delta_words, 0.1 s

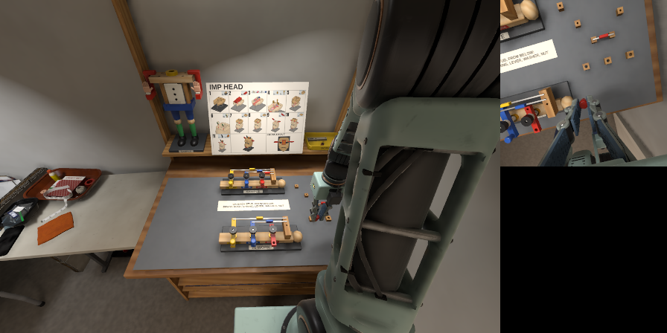R 232 571 368, 0 100 0, 100 0 3, 15. Base. Camera 1588, 0 68 73, 100 0 0

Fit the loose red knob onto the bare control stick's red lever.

R left 48 up 7 near 21 tipaway 0 close 15 B500500500
